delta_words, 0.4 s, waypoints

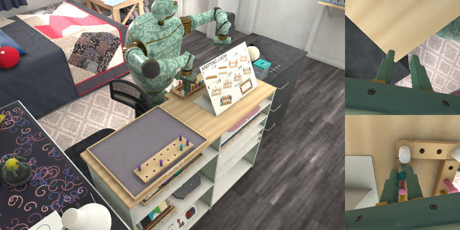R 69 995 1335, 1 100 0, -85 0 53, 14. L 319 949 1680, 0 100 1, -99 0 16, 28. Base. Camera 1050, -1 67 74, 100 2 0

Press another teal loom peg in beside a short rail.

R down 3 tipaway 0 open 12 L right 0 B500500500
